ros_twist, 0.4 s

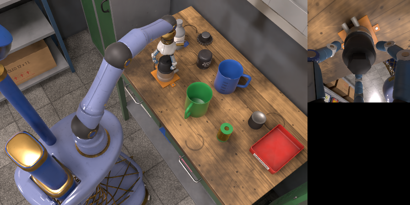R 582 -14 1014, 0 0 -100, -97 -24 0, 80, tips 0 -48 147, 42 24 147, -42 24 147. Base. Camera -153 -541 2178, 38 32 -87, 63 -77 0

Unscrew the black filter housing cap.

twist: {linear: {x: 0.000, y: 0.000, z: -0.009}, angular: {x: 0.00, y: 0.00, z: 0.00}}
gripper: {position: 0.079}
thumb: {thumb_x: 0.000, thumb_y: 0.004, thumb_z: 0.000}
index: {index_x: -0.003, index_y: -0.003, index_z: 0.001}
middle: {middle_x: 0.003, middle_y: -0.001, middle_z: 0.001}
cmd_vel: {linear: {x: 0.000, y: 0.000}, angular: {z: 0.000}}
